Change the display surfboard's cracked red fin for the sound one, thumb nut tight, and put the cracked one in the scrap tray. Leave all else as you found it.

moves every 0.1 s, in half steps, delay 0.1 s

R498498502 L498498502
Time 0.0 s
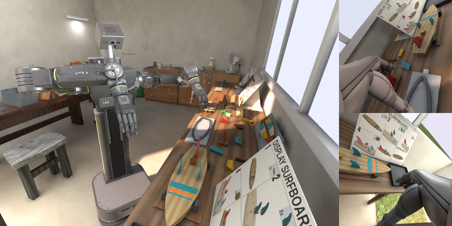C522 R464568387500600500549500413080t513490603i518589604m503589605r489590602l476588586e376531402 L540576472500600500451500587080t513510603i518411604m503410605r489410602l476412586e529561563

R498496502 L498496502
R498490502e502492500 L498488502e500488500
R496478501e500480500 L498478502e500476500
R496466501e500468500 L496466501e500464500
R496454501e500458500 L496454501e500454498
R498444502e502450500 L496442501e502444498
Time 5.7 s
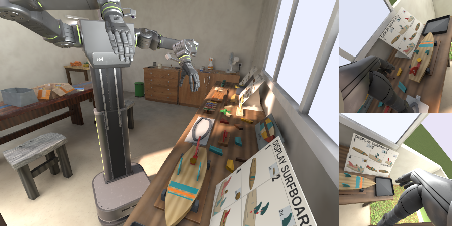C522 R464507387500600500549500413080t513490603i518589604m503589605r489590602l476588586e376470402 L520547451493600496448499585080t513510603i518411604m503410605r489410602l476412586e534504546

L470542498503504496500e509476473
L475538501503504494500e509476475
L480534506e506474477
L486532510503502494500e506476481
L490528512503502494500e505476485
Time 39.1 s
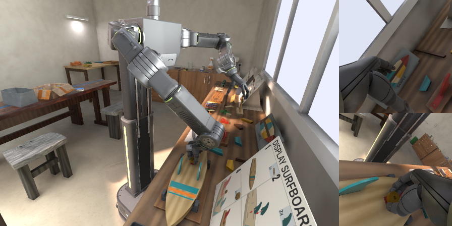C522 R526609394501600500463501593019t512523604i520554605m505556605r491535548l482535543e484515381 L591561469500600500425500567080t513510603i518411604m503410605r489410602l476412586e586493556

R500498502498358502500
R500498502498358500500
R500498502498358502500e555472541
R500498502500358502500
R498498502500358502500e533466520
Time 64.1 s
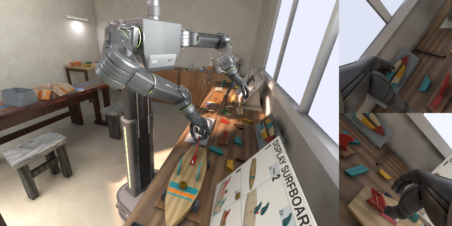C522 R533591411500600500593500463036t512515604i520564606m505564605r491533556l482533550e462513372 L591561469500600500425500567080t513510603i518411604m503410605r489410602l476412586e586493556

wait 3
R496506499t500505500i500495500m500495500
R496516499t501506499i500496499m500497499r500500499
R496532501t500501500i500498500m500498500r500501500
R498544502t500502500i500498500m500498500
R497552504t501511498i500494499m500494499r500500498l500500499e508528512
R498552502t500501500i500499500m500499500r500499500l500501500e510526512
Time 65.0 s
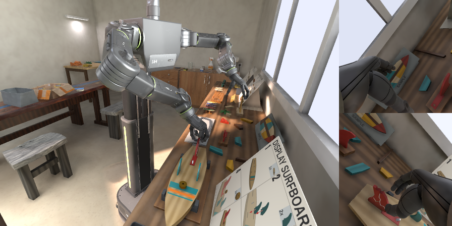C522 R533595411500600500593500463029t513519604i520560605m505560605r491534556l482533550e462516373 L591561469500600500425500567080t513510603i518411604m503410605r489410602l476412586e586493556

R498548502t501509498i500495499m500495499r500500499l500500499
R496540501t499495502i500502501m500502501r500500501l500500501
R498528502t500496501
R498518500
R498510500i500501500
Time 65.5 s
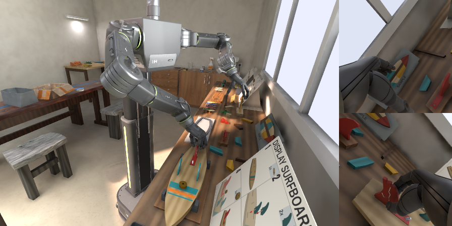C522 R533604411500600500593500463022t513523604i520558605m505558605r492534555l482533550e464521375 L591561469500600500425500567080t513510603i518411604m503410605r489410602l476412586e586493556

Rt500499500
hold
hold
Rt500503500i500497500m500497500
Rt500505500i500495500m500494500
Ri500495500
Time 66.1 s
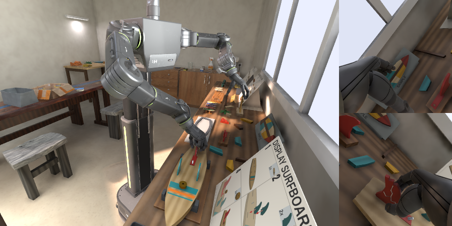C522 R533606411500600500593500463025t513521604i520558605m505558606r492534556l482533550e464522375 L591561469500600500425500567080t513510603i518411604m503410605r489410602l476412586e586493556

Rt500504500i500495500m500494500
Rt500504500i500495500m500494500
Rt500504500i500494500m500494500
Rt500504500i500494500m500494500
Rt500504500i500494500m500494500
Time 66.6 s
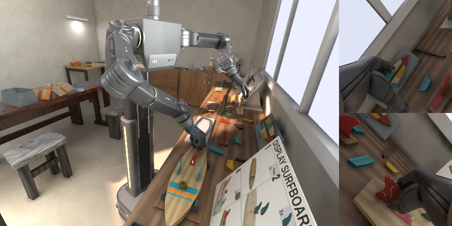C522 R533606411500600500593500463009t513527604i520550606m505549606r492534556l482533550e464522375 L591561469500600500425500567080t513510603i518411604m503410605r489410602l476412586e586493556

Rt500505500i500494500m500496500
Rt500505498i499497499m500497498
Rt501514495i498495497m499494496r500500498l500500498
Rt502521490i497491494m499490493l501500498
Rt502522490i498490494m499490494r500500497
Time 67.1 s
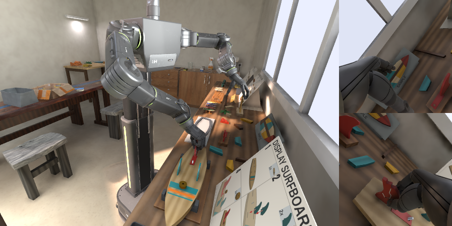C522 R533606411500600500593500463003t513529605i520545606m506545606r492534555l482533550e464522375 L591561469500600500425500567080t513510603i518411604m503410605r489410602l476412586e586493556

R498498502500498500500t503522491i498489495m499488494l501500498
Rr500500498
Rr500500498l500500498
Rr500500498l500500498
hold
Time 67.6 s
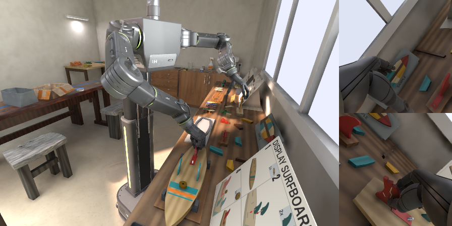C522 R533606411500600500593500464001t513531604i519545605m508545605r492533552l483533547e464522375 L591561469500600500425500567080t513510603i518411604m503410605r489410602l476412586e586493556

Rr500500498l500500498
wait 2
R498494500m497488494r500501498l500501499
R498490500
R498480500
R498470502
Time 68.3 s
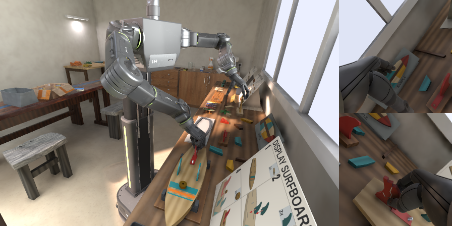C522 R533605411500600500593500464001t513531604i519545605m508545605r492534548l482534544e464521375 L591561469500600500425500567080t513510603i518411604m503410605r489410602l476412586e586493556

R498458502
R498450502e498470487
R498452500e500468488
R498462500
R498476502
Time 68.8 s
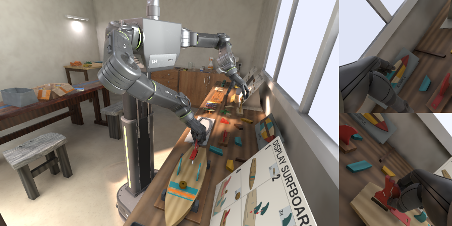C522 R533597411500600500593500464001t514531604i519545605m508544605r492534548l482534544e463517373 L591561469500600500425500567080t513510603i518411604m503410605r489410602l476412586e586493556

Rt502522490i498490496m497487493r500501499l500501499
hold
Rm498488493
Ri499488495m501491495r499501500
hold
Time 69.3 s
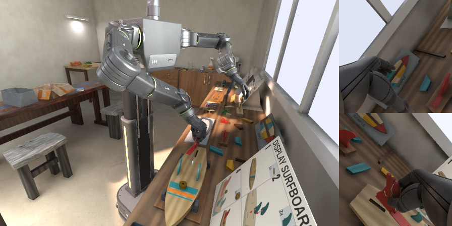C522 R533594411500600500593500464001t514531604i519546606m503543605r492535547l482535543e463515372 L591561469500600500425500567080t513510603i518411604m503410605r489410602l476412586e586493556

R495494495
R492486486
R486470469500502500500
R479454449
R470446423499508496500
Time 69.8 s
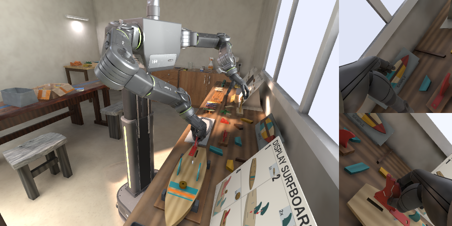C522 R532592409500600500593500463001t514531604i522545606m504545606r491536547l482535543e461513371 L591561469500600500425500567080t513510603i518411604m503410605r489410602l476412586e586493556

R460450399498514491500e412452481
R450464375494524487500t501521491m500489494e396464489
R442480355491534482500e393478498
R436492341486540479500e395492507
R433496337484544477500e404498512
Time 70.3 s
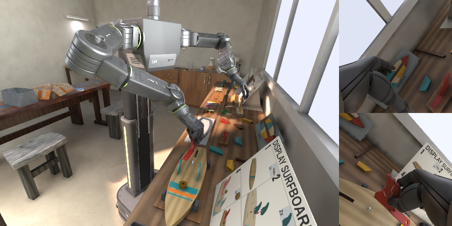C522 R524584388506600497588493453001t514531604i522545606m501544606r491536547l482535543e443505368 L591561469500600500426500567080t513510603i518411604m503410605r489410602l476412586e586493556

R433498335482546478500e418502515
R433500335480548478500e436504514
R433502335479548480500e455504512
R435500335477546481500t500521491i495488495m503489494e472506509
R437500336477546483500e487510506
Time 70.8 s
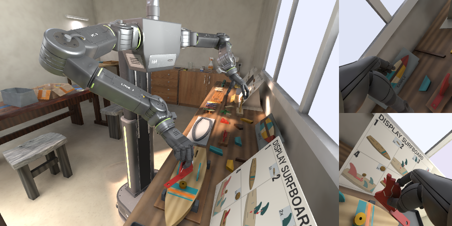C522 R512584354518597481566474430001t514531604i522545606m501544605r491536547l482535543e426505371 L591561469500600500425500567080t513510603i518411604m503410605r489410602l476412586e586493556

R437502339474546485500e502514502
R441510348476544485500
R447518360478540488500t499521491i498486494m503489494
R454528377479534490500
R461538393481528494500
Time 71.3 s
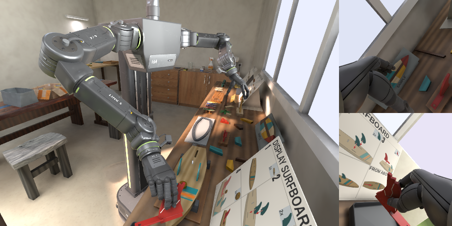C522 R499585320519590461538457419001t514531604i518546606m502543605r491536547l482535543e426508371 L591561468500600500425500567080t513510603i518411604m503410605r489410602l476412586e586493556

R469538417485522495500t498521491i500487494m499491495
R477532439488518498500
R485522463e535522500
Ri498489495
Ri498490496m499488493
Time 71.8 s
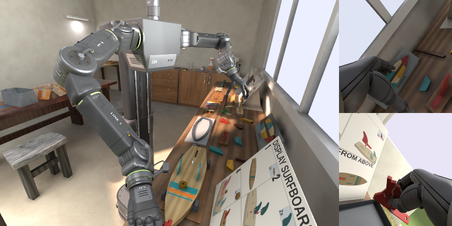C522 R493592302515585450524448418001t512531604i520544605m506545606r491536547l482535543e433515372 L591561468500600500425500567080t513510603i518411604m503410605r489410602l476412586e586493556

hold
hold
hold
Rt503522491i497493497
hold
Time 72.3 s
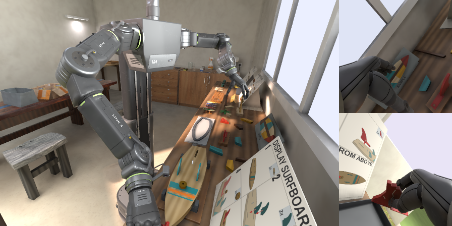C522 R493593301514585449524447418001t510531604i521542605m508546606r491536547l482535543e435516372 L591561469500600500425500567080t513510603i518411604m503410605r489410602l476412586e586493556

R501498504
hold
Rt504522491i497492496m496486492
hold
hold
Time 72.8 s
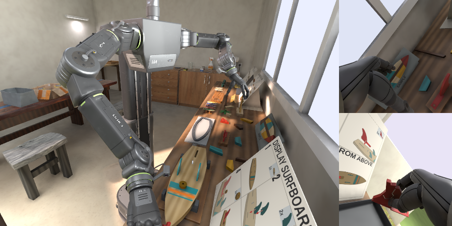C522 R493593301514585449524447418001t511531604i520543605m507546606r491536547l482535543e435516372 L591561469500600500425500567080t513510603i518411604m503410605r489410602l476412586e586493556

R498506502
R496516501
R493532503t503521491i498489495
R491548502500500498500
R491560502
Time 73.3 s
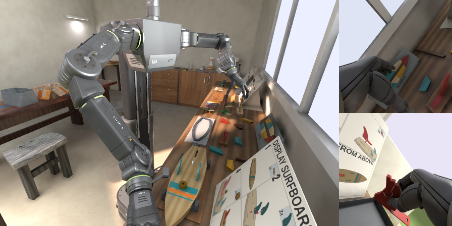C522 R492595301514585449524447418001t513531604i519545605m506545606r491536547l482535543e436517372 L591561469500600500425500567080t513510603i518411604m503410605r489410602l476412586e586493556

R493566503
R495564503
R497558504
R499548504
R499536504
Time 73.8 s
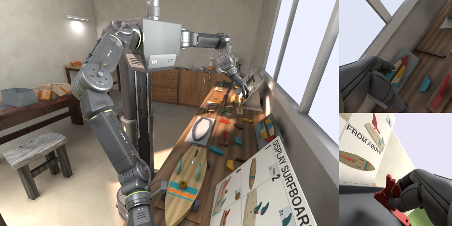C522 R492608301515585450523447418001t513531604i519545605m505545606r491536547l482535543e442527375 L591561468500600500425500567080t513510603i518411604m503410605r489410602l476412586e586493556

R499524504
R497516504
R498506502
hold
hold
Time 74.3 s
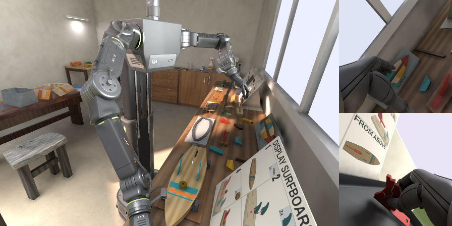C522 R491614302515585449523447418001t513531604i519545605m505545606r491536547l482535543e446532378 L591561469500600500425500567080t513510603i518411604m503410605r489410602l476412586e586493556

hold
Rt500511496i499494498m499494497 Lt500495501i500505501m500506500r500506500l500504502
Rt501500500i500499500m500499500 Lt500489501i500511501m500511500r500511500l500508504
Rt500499500i500501500m500501500 Lt500489501i500513501m500512500r500512500l500508504
Rt500499500i500502500m500502500 Lt500488500i500511500m500512500r500512500l500506503
Rt500499500i500502500m500502500 Lt500489500i500511500m500512500r500512500l501507503
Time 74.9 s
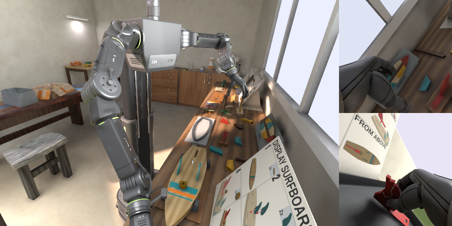C522 R492614302515585449523447418005t514528605i520546606m505546606r491536547l482535543e446532378 L591561469500600500425500567064t513500605i518423606m503422605r490421602l476420590e586493556

Rt500498500i500503500m500503500 Lt500488500i500511500m500512500r500512500l501510502
Rt500492500i500509500m500510500r500500501l500499503 Lt500488500i500511500m500512500r500512500l500511501
Rt499488500i500514500m500514500r500498505 Lt500494500i500502500m500501500r500505500l500509500
Rt499488500i500513500m500514500r500499504l501499505 Lt501478495i500510498m500505499r500504500l500507499
Rm500508499 Lt500499500i500503500m500503500l500501500
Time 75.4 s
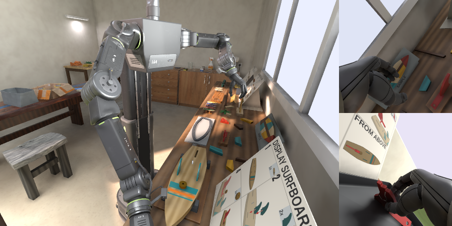C522 R491614302515585449523447418026t513519605i520558606m505558606r491534550l481534545e446532378 L591561469500600500425500567036t513484605i518436606m503435605r490437602l477434592e586493556

Rr500500502l500500502 Lt500494499i500506499m500504499l500502500
Rl500500501 Lt499507502i500498501m500501501
Rt500501500r500500502l500500501
hold
Rr500500502l500500501 Lt500502500
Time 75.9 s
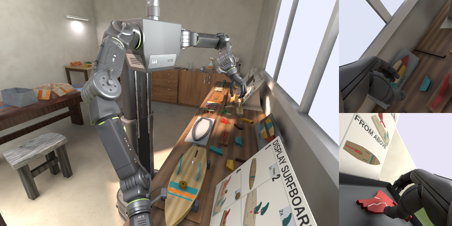C522 R491614302515585449523447418036t512514605i520563606m505563605r491534553l482534548e446532378 L591561469500600500425500567029t512481605i518440606m503439606r490438602l477437592e586493556

hold
L498500502500504500500
L498502500500512500500
R499492506e503492496 L496506497500526500500
R496484509e494484489 L493512495498542502500
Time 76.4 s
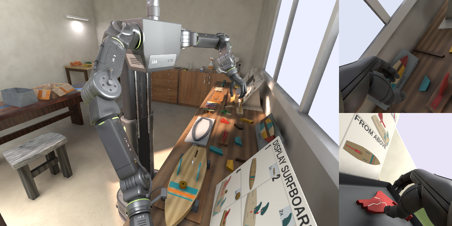C522 R491614302515585449523447418035t513515605i520563606m505563605r491534555l481534549e446532378 L591561468500600500428500569030t512482604i518439606m503439606r490438602l477437592e586493556

R495474515 L491516494498556502500
R492466521 L489520494498566502500
R491458527 L489520492500572502500
R494452529502496500500 L490520490500574502500
R499444536506488501500 L492518490498574502500
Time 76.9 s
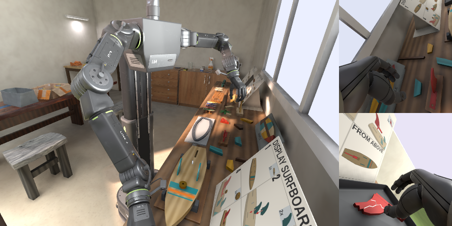C522 R491608305515585449523447418035t513515605i520563606m505563605r491534555l481534549e441526375 L589565467499600501463499593030t512482604i518439606m503439606r490439602l477437592e585493558

R508432544509478504500 L492518490498572502500e512498478
R514424554515470505500 L492518490498572502500e513506472
R521420559517462507500 L490520490498572502500e517510466
R525430564521456510500 L490518488498574502500e518514461
R528446566520454512500 L490518488498574502500
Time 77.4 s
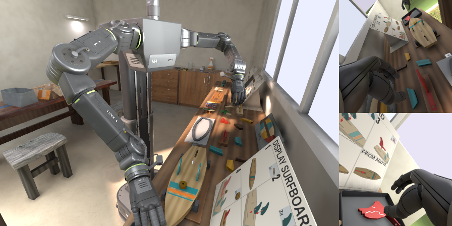C522 R493594315519589459539455420035t513515605i520563606m505563605r491534555l481534549e428514372 L587569465498600502513499599030t512482604i518439606m503439606r490439602l477437592e587493554

R530466567520452512500 L488518488499574504500
R530484567520452512500 L488520490499574504500
R530496569520452514500 L488520490499574504500
R530500569517452516500 L488520490500574502500
R530502569517452517500e523468488 L488520490500574502500e515522432
